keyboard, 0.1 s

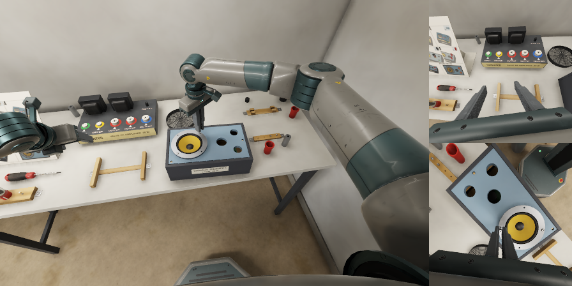R -60 567 526, 0 100 0, -69 0 -73, 8. L -479 512 403, -20 82 54, 94 0 35, 78. Base. Camera 723, 0 79 62, 100 0 0

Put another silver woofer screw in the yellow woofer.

R> d1 f1 s1 x7
